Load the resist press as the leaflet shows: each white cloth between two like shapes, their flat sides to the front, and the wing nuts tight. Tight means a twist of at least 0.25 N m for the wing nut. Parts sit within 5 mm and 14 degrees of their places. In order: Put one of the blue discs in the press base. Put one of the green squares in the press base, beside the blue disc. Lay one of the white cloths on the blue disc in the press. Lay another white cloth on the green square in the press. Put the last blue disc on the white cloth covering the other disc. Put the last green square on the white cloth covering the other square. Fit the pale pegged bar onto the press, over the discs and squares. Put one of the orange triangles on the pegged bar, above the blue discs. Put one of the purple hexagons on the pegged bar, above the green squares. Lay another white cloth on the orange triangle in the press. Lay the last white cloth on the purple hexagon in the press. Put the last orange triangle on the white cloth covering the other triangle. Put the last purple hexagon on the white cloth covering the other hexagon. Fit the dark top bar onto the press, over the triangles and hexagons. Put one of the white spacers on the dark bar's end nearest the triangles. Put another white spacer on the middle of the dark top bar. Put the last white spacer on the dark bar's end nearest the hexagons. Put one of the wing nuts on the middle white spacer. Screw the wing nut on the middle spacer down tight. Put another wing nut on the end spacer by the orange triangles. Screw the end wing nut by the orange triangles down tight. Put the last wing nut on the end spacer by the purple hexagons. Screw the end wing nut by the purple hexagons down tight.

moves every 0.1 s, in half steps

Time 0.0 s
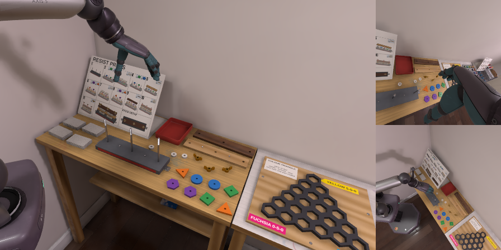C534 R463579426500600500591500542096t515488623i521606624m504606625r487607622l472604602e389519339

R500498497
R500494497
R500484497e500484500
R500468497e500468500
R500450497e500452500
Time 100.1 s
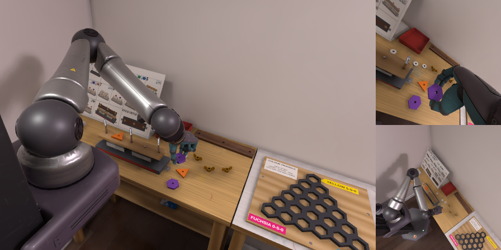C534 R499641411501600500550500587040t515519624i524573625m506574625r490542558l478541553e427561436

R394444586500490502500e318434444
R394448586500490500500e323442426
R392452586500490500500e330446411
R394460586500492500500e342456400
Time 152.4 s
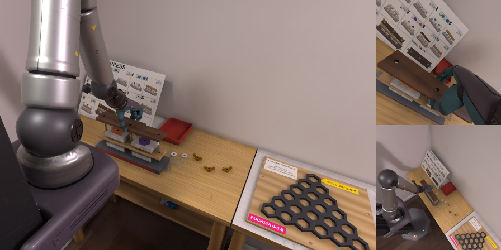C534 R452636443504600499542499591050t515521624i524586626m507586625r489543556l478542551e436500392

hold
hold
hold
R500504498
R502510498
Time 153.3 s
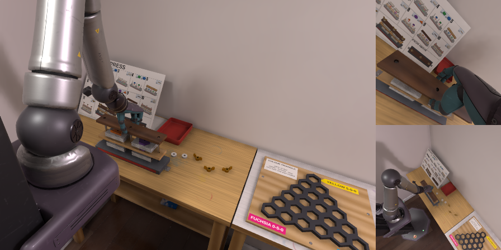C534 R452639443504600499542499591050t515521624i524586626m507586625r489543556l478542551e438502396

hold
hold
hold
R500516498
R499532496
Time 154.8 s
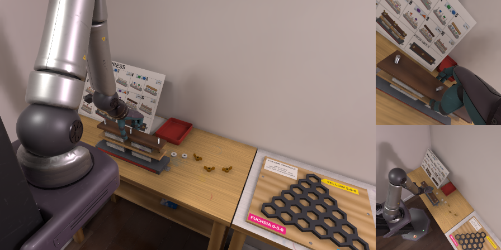C534 R452645443504600499542499591054t515519624i524587626m507588625r489543556l478542551e440507403

R502480498t500496500i500505500m500505500
R502462498t500484500i500509500m500508500r500499502l500498504
R500440498t500487500i500505500m500503500r500498506l500499503
R499428496i500499500m500497500r500499504l501498506
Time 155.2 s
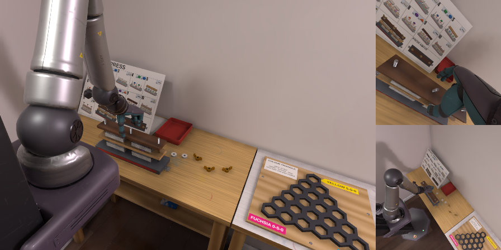C534 R452639443504600499542499591074t515505624i524595626m507593625r490541560l478540554e439504398

R499440496t500498500i500494500l501500503
Rr500500502l500500503
Rl500500502
Rr500500502
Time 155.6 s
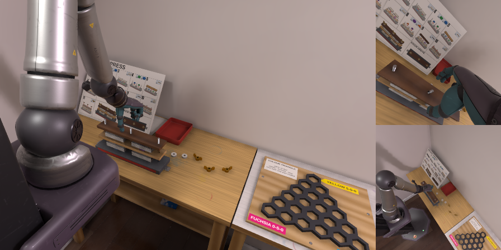C534 R452634442504600499542499591070t515504624i524589626m507590625r490541563l478540558e436499389

Rr500500502l501500501
Rr500500502l501500501
Rm500498500
Rt500496500i498505500m499487497
Rt500490500i495511499m498466481
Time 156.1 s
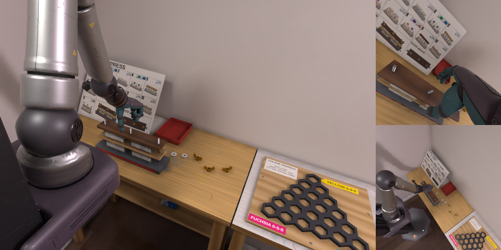C534 R452634443504600499542499591069t515502624i522593626m506580623r490541565l479540559e436498389

Rt500486499i494512499m499461463r500499501
Rt501488499i494510498m501472460l500500501
Rt500493499m501489474
Ri498502499m501497489
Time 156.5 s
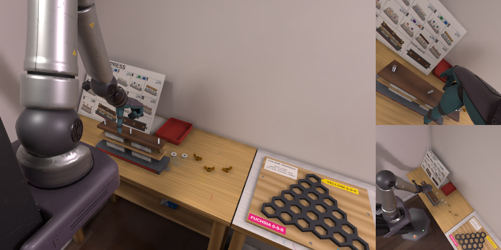C534 R452634443504600499542499591071t515488623i516604624m506544580r490540566l479539560e436498389

Rm500499494
Rm500500495
Rm500500497
R502492498t500513501i500492501
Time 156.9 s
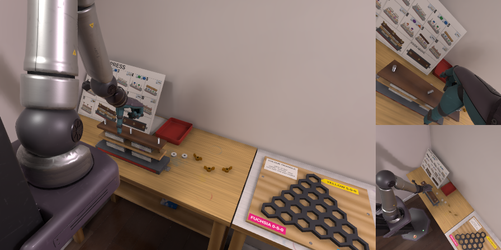C534 R452634443504600499542499591070t515488623i515603625m506544574r490540566l479539560e436498389

R506474497500498500500t501517501i500488501
R516464499500496500500t500514498i500489500
R543476500500488500500t500510492i500494498
R567496501500482500500t501512484i500492488
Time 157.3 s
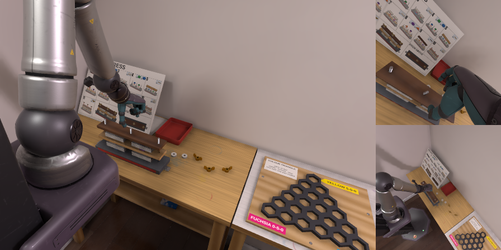C534 R454630443504600499540499592045t515506621i515590625m506544574r490540566l479539560e436496385

R588516503500474502500t501509486i501489482
R595524504500468502500t501510491i501491485
R595526504500464502500t500504496i501492493
R595526504501462504500t500504499i500496499
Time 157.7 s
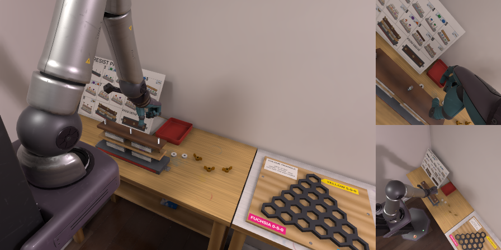C534 R469633444503600499522500598025t517519607i517575608m506544574r490540566l479539560e456499385

R596526504501460504500t499500499i500499499
R598528503501458504500t500505499i501496499m500500498r500500499l500500499
R603530505503458504500t499500500i500498500m500500499r501500500
R611532505502456502500t500504500i500494499m500500498r500500499l501500498
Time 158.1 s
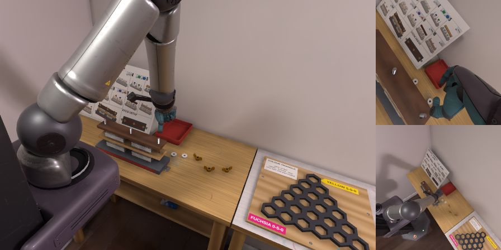C534 R484639445501600499499501600021t516521606i517572607m506544573r490540565l478539559e484509374

R619536505502456502500t500499500i499501500m500500501r500500501l501500501e695680338
R621552505502460502500e662700357
R613572505502466502500i500503501e621704397
R586600504502476502500
